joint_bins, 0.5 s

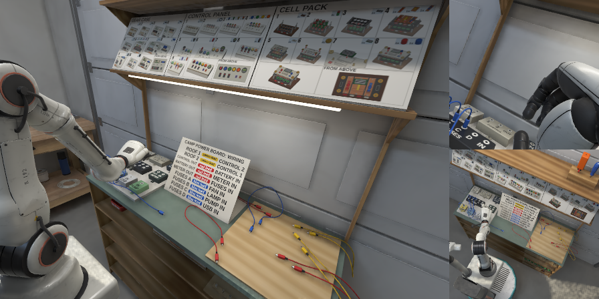R joints -29 2 145 16 -54 27, 555 311 174, 53 45 -72, 73 19 66, 9, tips 25 45 155, 25 89 157, 9 62 105, -14 57 94, -30 56 84. Torso joints 489. Base. Camera 11 -547 662, 78 48 -40, 55 -83 6

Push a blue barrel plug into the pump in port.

106 130 128 241 113 16 17 128 128 128 128 128 128 128 128 128 128 128 128 128 128 128 128 128 128 128
